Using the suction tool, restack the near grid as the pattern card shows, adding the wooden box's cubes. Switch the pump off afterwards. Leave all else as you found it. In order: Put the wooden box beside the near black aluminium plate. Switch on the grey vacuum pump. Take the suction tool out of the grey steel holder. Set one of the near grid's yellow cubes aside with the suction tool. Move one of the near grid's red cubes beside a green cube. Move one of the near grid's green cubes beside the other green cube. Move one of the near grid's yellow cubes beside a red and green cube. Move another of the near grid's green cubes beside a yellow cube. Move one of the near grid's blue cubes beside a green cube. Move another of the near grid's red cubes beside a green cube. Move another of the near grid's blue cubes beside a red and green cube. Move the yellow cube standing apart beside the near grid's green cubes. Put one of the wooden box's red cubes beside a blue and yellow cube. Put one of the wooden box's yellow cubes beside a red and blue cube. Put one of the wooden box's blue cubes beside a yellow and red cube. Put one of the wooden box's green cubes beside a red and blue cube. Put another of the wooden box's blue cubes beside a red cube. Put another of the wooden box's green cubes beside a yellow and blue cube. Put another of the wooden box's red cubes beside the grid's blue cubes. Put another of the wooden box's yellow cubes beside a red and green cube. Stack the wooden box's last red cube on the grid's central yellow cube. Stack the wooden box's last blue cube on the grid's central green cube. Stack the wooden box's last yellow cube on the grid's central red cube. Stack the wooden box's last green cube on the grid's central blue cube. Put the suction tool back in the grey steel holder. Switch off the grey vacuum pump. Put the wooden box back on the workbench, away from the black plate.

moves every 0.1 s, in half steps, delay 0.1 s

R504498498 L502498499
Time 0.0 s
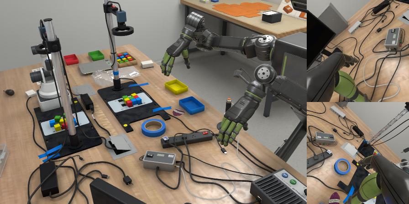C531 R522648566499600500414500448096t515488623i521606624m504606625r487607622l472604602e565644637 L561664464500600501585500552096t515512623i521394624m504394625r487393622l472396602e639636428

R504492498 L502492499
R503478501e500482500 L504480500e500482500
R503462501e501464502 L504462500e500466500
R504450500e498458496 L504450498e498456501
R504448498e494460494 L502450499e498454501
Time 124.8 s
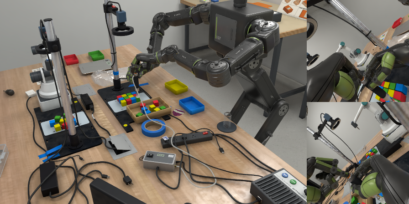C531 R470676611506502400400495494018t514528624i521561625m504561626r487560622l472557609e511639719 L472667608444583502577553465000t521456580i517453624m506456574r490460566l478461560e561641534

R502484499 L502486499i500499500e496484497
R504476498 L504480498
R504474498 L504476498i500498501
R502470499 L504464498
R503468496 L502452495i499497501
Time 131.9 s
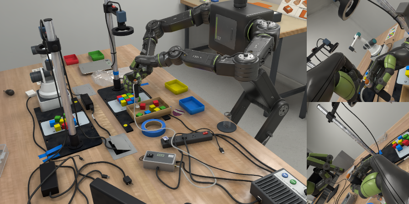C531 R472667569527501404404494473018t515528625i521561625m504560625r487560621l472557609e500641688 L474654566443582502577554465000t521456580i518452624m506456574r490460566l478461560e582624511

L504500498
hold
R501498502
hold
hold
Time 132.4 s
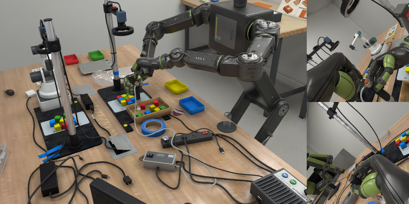C531 R473667566529501404404494471018t515528625i521561625m504560625r487560621l472557609e500642685 L475654563443582502577553464000t521456580i518452624m506456574r490460566l478461560e584624510

R504514503502500499500 L503514501
R504528503 L504530503502500499500
R503530501 L504534503
R504524500 L503526501
R503516501 L503516501
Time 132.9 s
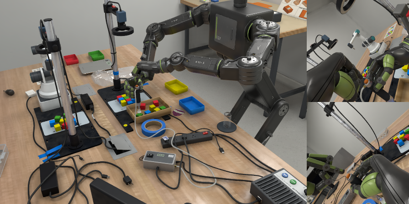C531 R473673566529502404404495471018t515528625i521561625m504560625r487560621l472557609e501645684 L476661563444583503577553465000t521456580i518452625m506456574r490460566l478461560e584629510

R503508501t501515496i500495499r501498500 L503508501
R501496502 L501496502
R504486503 L501484502
R501472502 L503472501
R499460503e493478508 L501462502
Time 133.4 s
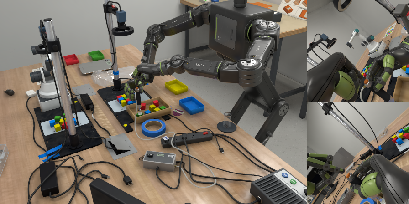C531 R473674566529502404404495471018t516528625i521562626m504560625r488559622l472557609e501645684 L476661563444583503577553465000t521456580i518452625m506456574r490460566l478461560e584629510

R497454511500504500500e492474515 L495456512
R490458524500510500500 L488458525e476464511
R476474547500522500500 L472474545e454478528
R463488566500530500500 L458490564e437502543
R460498572500534500500 L453498573
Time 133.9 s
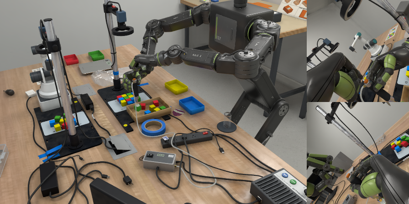C531 R468665574517502401402495483018t516528625i521562626m504560625r488559622l472557609e501639693 L471652570444583503577553465000t521456580i518452625m506456574r490460566l478461560e575622516

R460498569500534500500 L454498571
R462504568500532500500 L455502568
R466508562501530502500 L459506563
R475512546500524500500 L471514548
R484514529500516500500 L484516529
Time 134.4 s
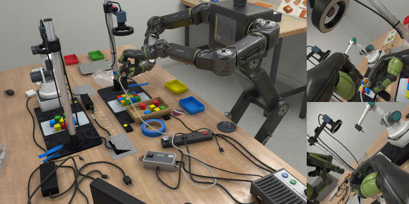C531 R456666593486502401401495514018t516528625i521562626m504560625r488559622l472557609e503639702 L458653589445583503577553465000t521456580i518452625m506456574r490460566l478461560e561626530

R495508512 L494510510e489502513
Re497498495 Le491496505
R504498498 L504496498
R504494498498500501500
hold
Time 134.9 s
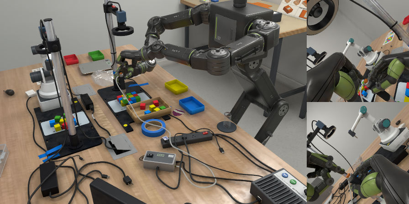C531 R454668595482502402402495518018t516528625i521562626m504560625r488559622l472557609e503640702 L456655591444583503577553465000t521456580i518452625m506456574r490460566l478461560e560626531

Rt499515496i500494498
R502498499
hold
hold
hold
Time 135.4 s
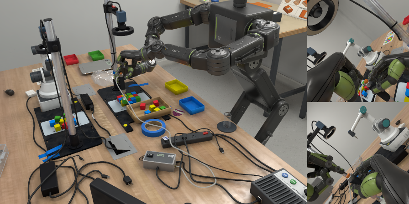C531 R454669595482502402402495518018t516528625i521561626m504560625r488559622l472557609e503640702 L456656592444583503577553465000t521456580i518452625m506456574r490460566l478461560e560626531

hold
R503500496501500502500 L504500498498500501500
R502504495502500504500 L503506496
R503514496 L503520496
R504522500 L504530498
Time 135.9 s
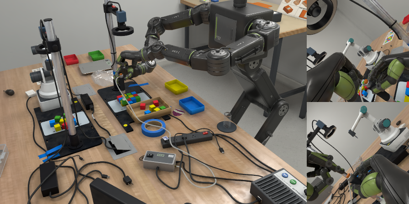C531 R454670595482502402402494518018t516528625i521561626m504560625r488559622l472557609e503641701 L456658591444583502577553464000t521456580i518452625m506456574r490460566l478461560e560628531

R505524504 L506534506
R505522509 L507532510
R507514508 L507524508
R505506504 L505514502
L504510500
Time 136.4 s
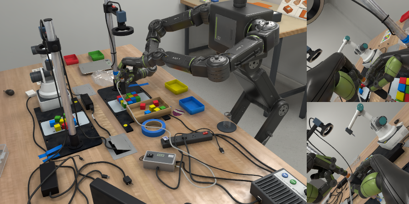C531 R455676596482502402402494518018t516528625i521561626m504560625r488559622l472557609e504644701 L457666592444583502577553464000t521456580i518452625m506456574r490460566l478461560e560635533

L504510498
hold
Li499500500
R504490498 L503494501
R504484498 L503486501
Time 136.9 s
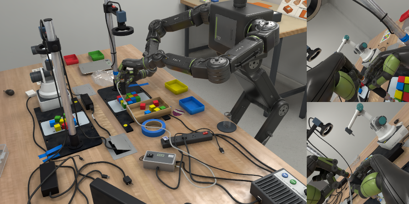C531 R455676596482502402402494518018t515528625i521562626m504560625r488559622l472557609e504644701 L457667592444583502577553465000t521456580i517452624m506456574r490460566l478461560e561636533

R502478499 L503480501
R504474498 L504476498
R504470498 L504464498
R504468498e495480503 L504452498
R516468496 L516450496
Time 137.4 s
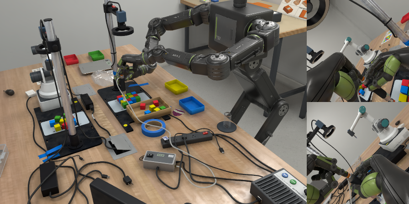C531 R455669596482502402402494518018t515528625i521561626m504560625r488559622l472557609e503640703 L457659592444583502577553465000t521456580i517452625m506456574r490460566l478461560e560630532

R532474492 L533456489e513468477
R557484483 L557472483e531480460
R574494478 L574488478
R581500477 L578500476
R569502481498502501500 L569504481
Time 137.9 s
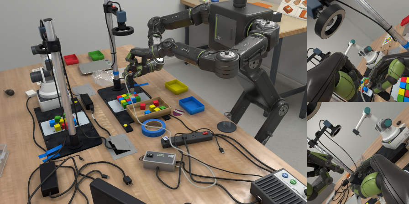C531 R470666592481502402402494518018t515528625i521561626m504560625r488559622l472557609e503641702 L472653588444583502577553465000t521456580i517452625m506456574r490460566l478461560e569627521

R551504486 L550506487
R532504492 L532506492499500498500
R514502497e497500490
L504500500
hold
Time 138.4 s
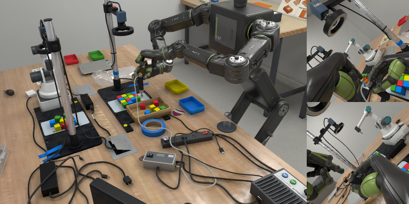C531 R477667589481502402402494519018t515528625i521561626m504560625r488559622l472557609e503643699 L479654586444583502577553464000t521456580i517452625m506456574r490460566l478461560e574629517

hold
R504514500 L504514500
R506530499503500501500 L504532500503500501500
R504532500 L504534500
R503524501 L503526501
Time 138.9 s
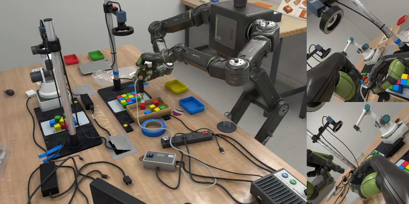C531 R478672589481503402402493519018t515528625i521561626m504560625r488559622l472557609e504645698 L480659586444583502577553465000t521456580i517452625m506456574r490460566l478461560e575632517

R503516501 L503516501
R503508501 L503508501
R503496501 L503496501
R503488501 L502486499
R502472499 L502472499e495474498
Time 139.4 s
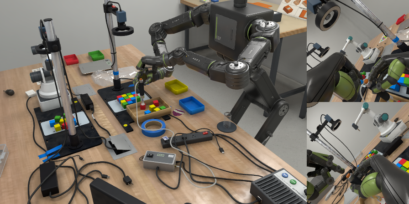C531 R478674589481503402402493519018t515528625i521561626m504560625r488559622l472557609e504647698 L480661586444583503577553465000t521456580i517452625m506456574r490460566l478461560e575634517

R502460499 L503460501
R497454504500496500500 L500456504
R495458507500490500500e494464522 L497458506
R487472514498480501500 L490472515
R479490520498470501500r500498499 L486490521
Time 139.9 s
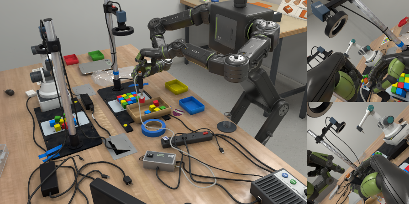C531 R477665591489502401401493511018t515528625i521561626m504560625r488559622l472557609e503640703 L478652587444583503577553465000t521456580i517452625m506456574r490460566l478461560e573627518

R477496524500466500500 L484498525
R477498524500466500500 L484498525
R477500524500466500500 L484500525
R477504524500468500500e502484512 L485502522
R476510522500470500500 L486508521
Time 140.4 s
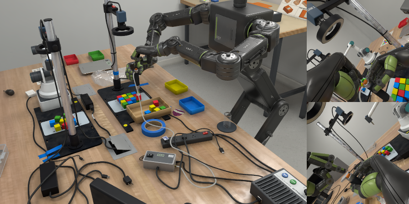C531 R471665597521502402402493479018t515528625i521561626m504560625r488559621l472557609e506636712 L473652594444583503577553465000t521456580i517452625m506456574r490460566l478461560e567628524

R480516518502470499500 L488514520
R488516511502476499500 L490514515
R495508507500484500500 L494508510
R499502503500492500500 L500502504e494496506
R503496501
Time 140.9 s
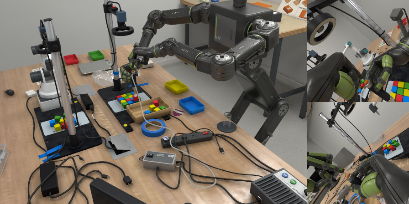C531 R467669601538502408408493462018t515528625i521561626m504560625r488559621l472557609e503632709 L470656598444583503577553465000t521456580i517452625m506456574r490460566l478461560e564631527

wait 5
L504498498
hold
hold
hold
R502500499 L502502499498500501500
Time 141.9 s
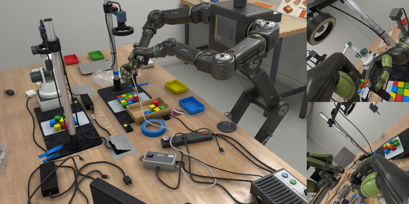C531 R468669601538502408408493461018t515528625i521561626m504560625r488559621l472557609e503632709 L470656598444583503577553465000t521456580i517452625m506456574r490460566l478461560e564630527

R502504499 L502508499
R504514498 L503520501
R502524499 L503530501
R498526501 L498534501
R496522502 L495532503
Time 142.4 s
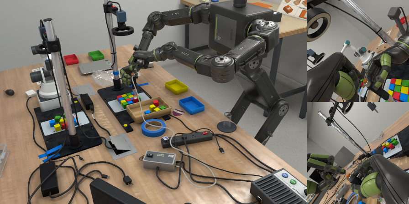C531 R467674601539502408408493461018t515528625i521561626m504560625r488559621l472557609e503634707 L470662598444583502577553465000t521456580i517452625m506456574r490460566l478461560e564635528

R498516501 L496524502
L503512501
R503500501 L504510500
L504510498
hold
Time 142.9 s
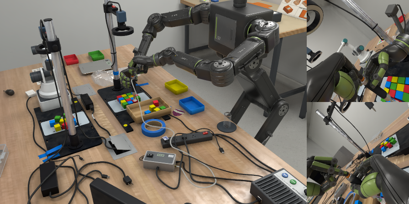C531 R466676602539502408408493461018t515528625i521561626m504560625r488559622l472557609e503636705 L469667599444583502577553465000t521456580i517452625m506456574r490460566l478461560e564638530

R504496498
R504490498 L502494499
R502484499 L502486499
R502476499 L504480498
R504472498 L504476498
